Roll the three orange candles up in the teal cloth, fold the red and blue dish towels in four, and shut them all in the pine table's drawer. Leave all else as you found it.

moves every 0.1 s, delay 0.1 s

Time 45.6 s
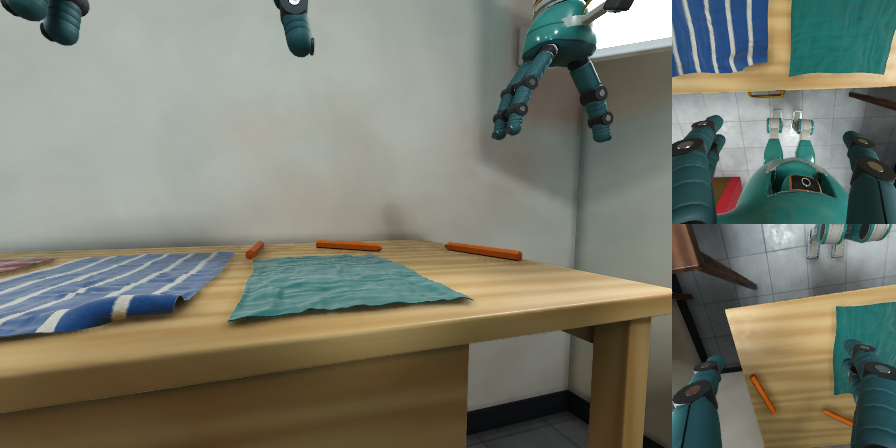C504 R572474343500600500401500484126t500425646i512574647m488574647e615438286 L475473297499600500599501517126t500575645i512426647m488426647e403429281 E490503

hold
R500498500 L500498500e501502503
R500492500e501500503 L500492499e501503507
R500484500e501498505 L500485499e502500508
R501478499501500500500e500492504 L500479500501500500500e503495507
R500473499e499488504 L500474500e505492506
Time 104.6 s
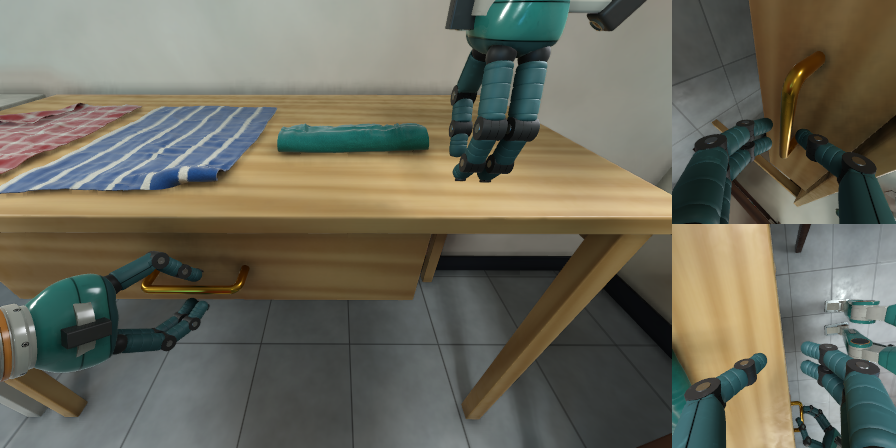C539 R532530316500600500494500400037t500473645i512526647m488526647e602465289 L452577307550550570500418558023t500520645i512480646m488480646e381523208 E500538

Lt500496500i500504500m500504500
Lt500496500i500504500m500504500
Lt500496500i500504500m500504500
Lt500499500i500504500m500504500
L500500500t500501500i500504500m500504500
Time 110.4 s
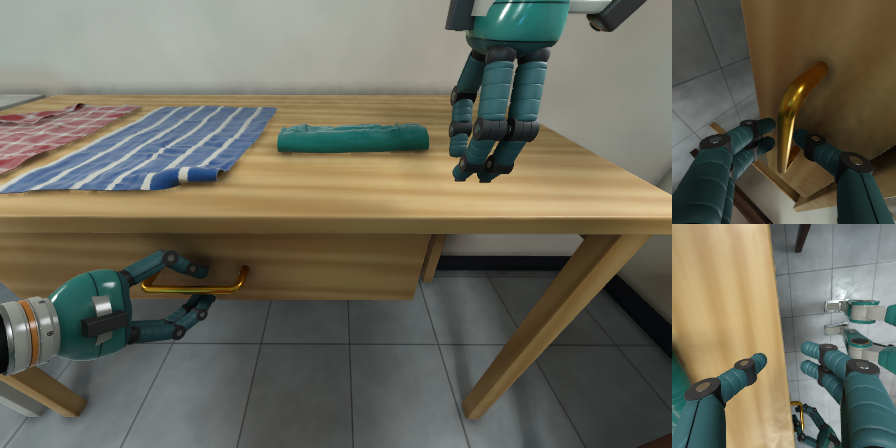C539 R532530316500600500494500400037t500473645i512526647m488526647e602465289 L452579311550550571500418557017t500518645i512484647m488484647e386528208 E500538

Lt500496500i500505500m500505500
Lt500496500i500505500m500505500
Lt500496500i500505500m500505500
Lt500496500i500505500m500505500
Lt500496500i500505500m500505500
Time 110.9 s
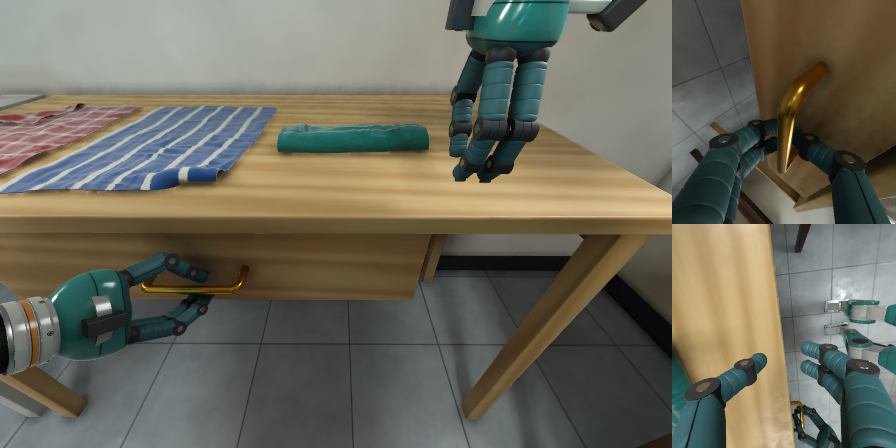C539 R532530316500600500494500400037t500473645i512526647m488526647e602465289 L452579311550550571500418557004t500512645i512491647m488491647e386528208 E500538

Lt500496500i500505500m500505500
Lt500496500i500503500
Li500501500m500501500
Lt500492497i500507497m500507497
Lt500482490i500516492m500516492
Lt500473481i500523486m500523486
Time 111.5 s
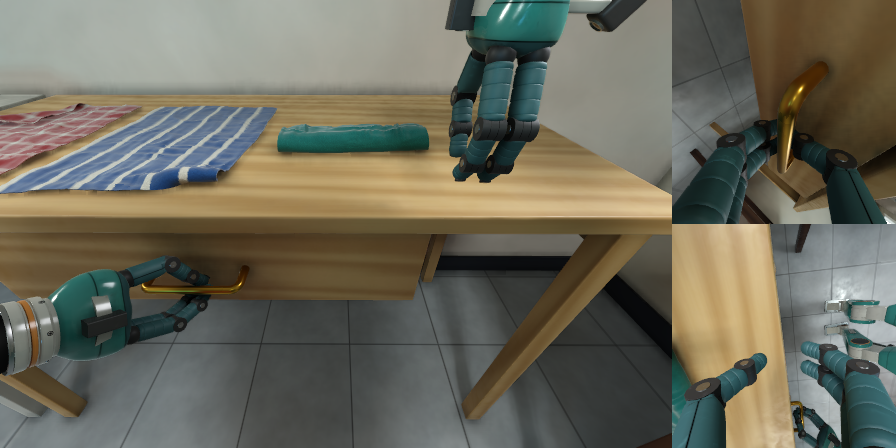C539 R532530316500600500494500400037t500473645i512526647m488526647e602465289 L452579311550550571500418557000t500505645i512497646m488497646e386528208 E500538

Lt500477485i500520489m500520489
L500500498t500484491i500514493m500514493
L499500495m500514493
L499500488t500481489i500515491m500516491
L500500479t500478486i500518490m500519489
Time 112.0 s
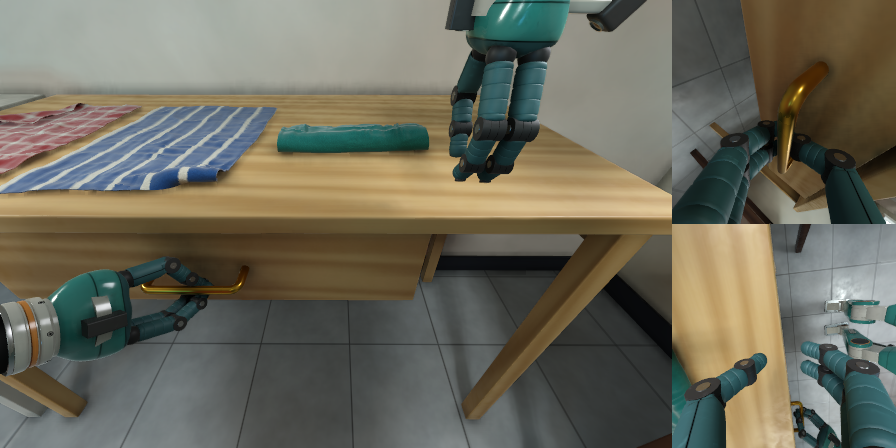C539 R532530316500600500494500400037t500473645i512526647m488526647e602465288 L452579310550549571500418557000t500504644i512500645m488499646e386527207 E500538

L500501466499501500500t500474482i500519488m500521487
L500501454t500473481i500520487m500522486
L500501449t500472480i500520487
L500501447m500522486
L500501447
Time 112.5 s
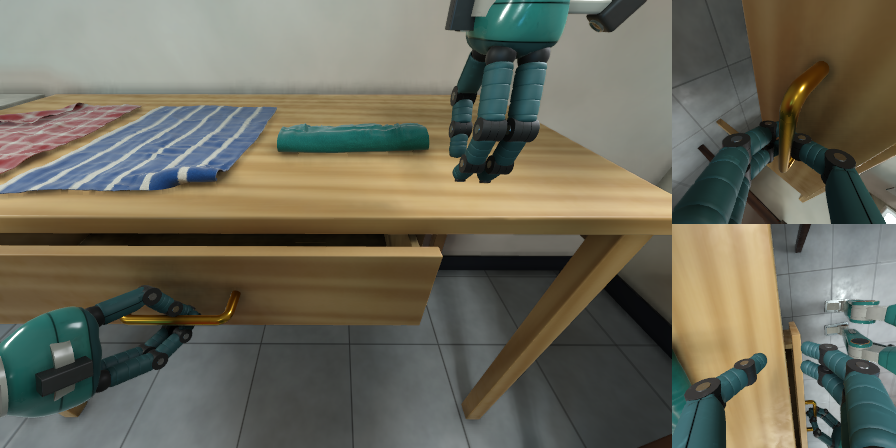C539 R532530316500600500494500400037t500473645i512526647m488526647e602465288 L451579296550550571501418557000t500504644i512502644m488500646e386525194 E500538

L499501447
L499501447
L499501447
L499502447
L499502447
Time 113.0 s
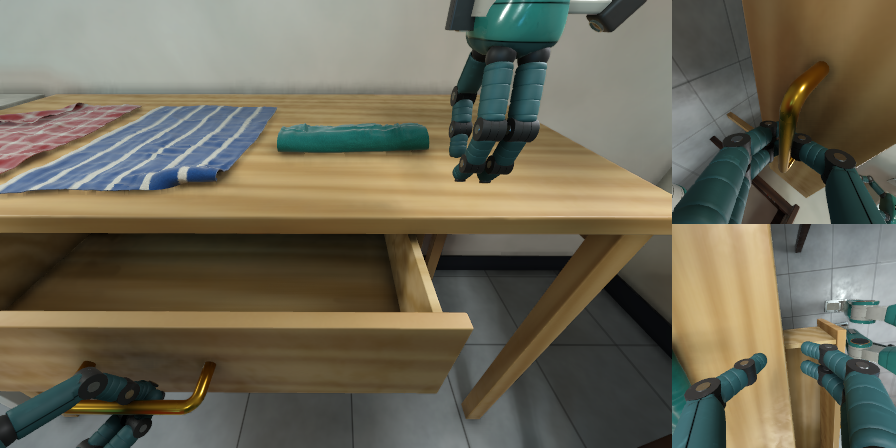C539 R532530316500600500494500400037t500473645i512526647m488526647e602465288 L451579273550550571501418557000t500504644i512503644m488500646e387515175 E500538

L499502447
L499502448
L499502453
L499502459
L499502468
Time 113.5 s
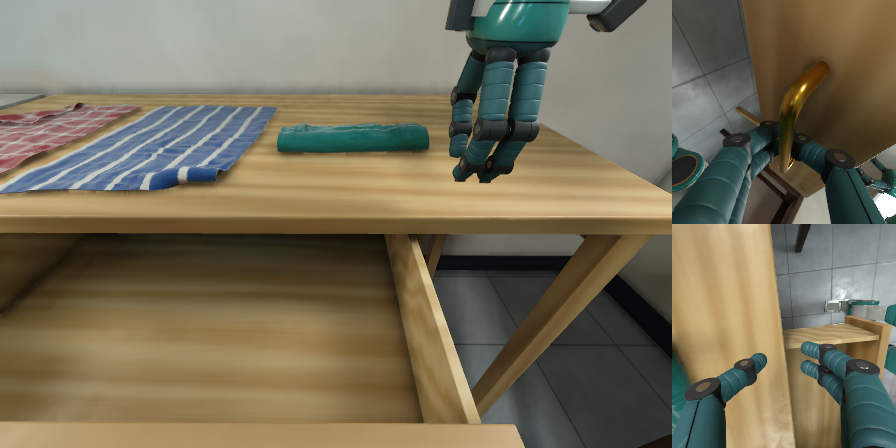C539 R532530316500600500494500400037t500473645i512526647m488526647e602465288 L451578252550549571501418557000t500504644i512503644m488500646e387503163 E500538

L499502476
L499502483
L499502487
hold
L499502489
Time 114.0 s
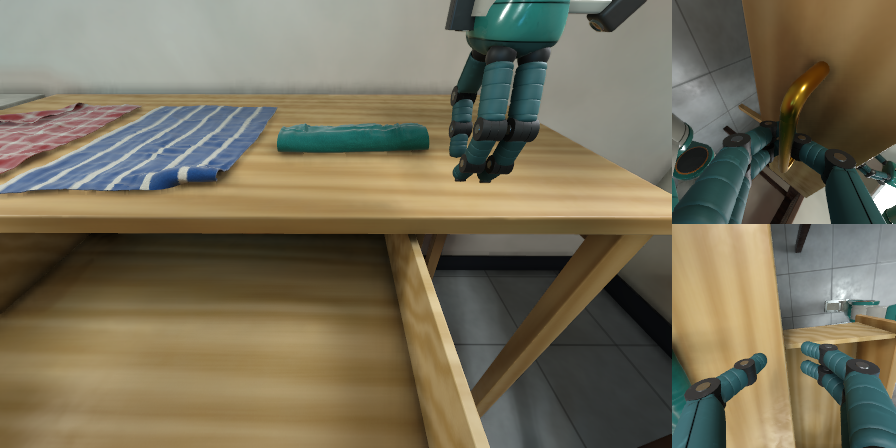C539 R532530316500600500494500400037t500473645i512526647m488526647e602465288 L451578245550549571500418557000t500504644i512503644m488500645e387499160 E500538

hold
L499502488
L499502485
L499502482
L499502480
L499502480e495491500
L499502481
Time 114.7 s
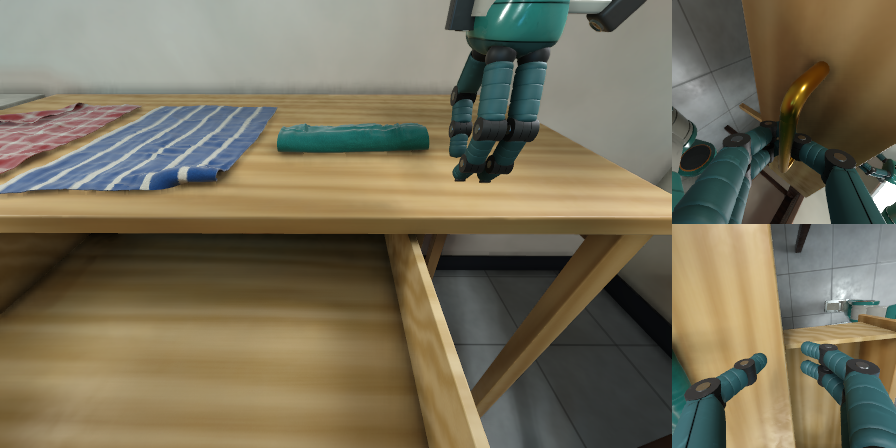C539 R532530316500600500494500400037t500473645i512526647m488526647e602465288 L451578242550549571500418557000t500504644i512503644m488500645e387498159 E500538

L499502484
hold
hold
Ri500499500m500499500 L499502489t500474482i500518488m500521487
Rt500502500i500497500m500498500 L499502490t500487493i500509495m500511495
Rt500506499i500495499m500495499 L499502491t500501500i500500501m500500501
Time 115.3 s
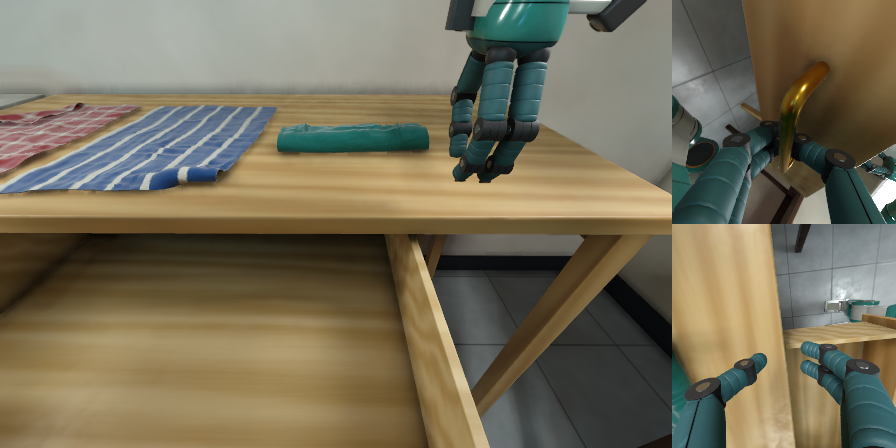C539 R532530316500600500494500400035t500473645i512526647m488525646e602465288 L451578240550549571500418557000t500505644i512502644m488500646e386497159 E500538

Rt500502500i500498500m500498500 L499502492t500501500i500499500m500498500
Rt500499500i500501500m500501500 L499501494t500501499i500498499m500497499e495497503
L500501497t500500499i500496499m500496499
L500500499t500505499i500488501m500488500
L500500501t500516499i500481502m500480501
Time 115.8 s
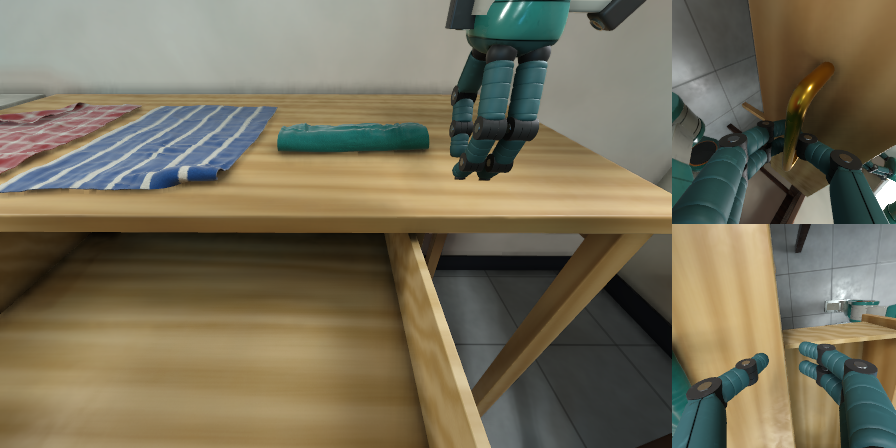C539 R532529316500600500494500400033t500474645i512525647m488524646e602464289 L451579239550550570501418557000t500512645i512497645m488494646e385496160 E500538

L499500501t500521499i500479502m500481501
L497497499t500513500
L494494495t500503500i500491500
L491488490502501500500t500497501i500496500
L487481488504502500500
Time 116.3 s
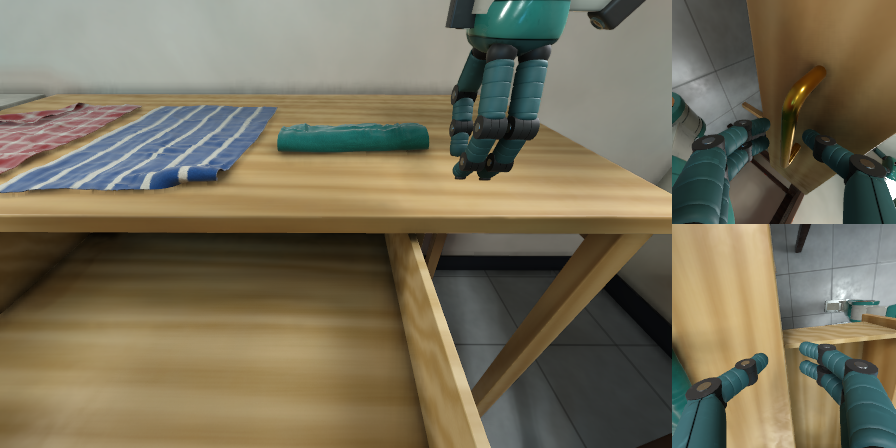C539 R532529316500600500494500400034t500474645i512525647m488525646e602464289 L448576237551549571501417556035t500528645i512476646m488476647e382492161 E500538

L482469490510505501500m500499500e473467519
L479458495517508502500e466461528
L477450501521510503500e467459535
L477448508522510503500e470461542
L481456521518508502500e476470542
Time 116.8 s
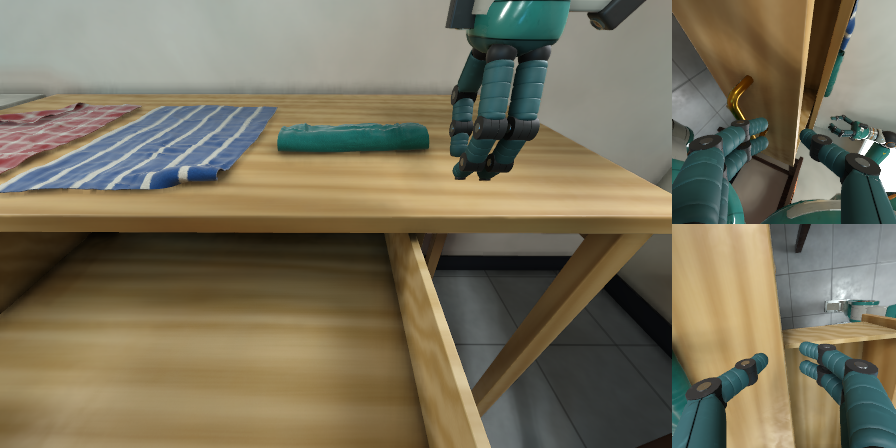C539 R532529316500600500494500400034t500474645i512525647m488525646e602465289 L438556235559533574510406533034t500526646i512475647m488475647e369476172 E500538

R500501501 L486467536513506501500
R499500505 L490478551508503500500
R499501510 L494488560
R499500519 L496491565
R498499527 L497492565499500500500
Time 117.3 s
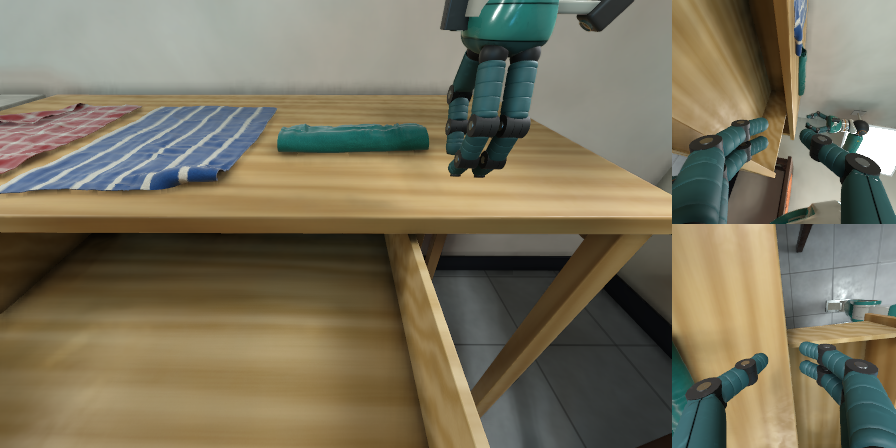C539 R532530319500600500494500400034t500474645i512525647m488525646e601465289 L432542260564521574513402517034t500526646i512475647m488475647e360467191 E500538

R497499532 L503492563497499502500e498518516
R497499533500499500500 L510492561496498503500e502531506
R497499528 L515493551495497504500e508545495
R498500523 L518495541494497505500
R498498522 L520494536494497505500e530578484
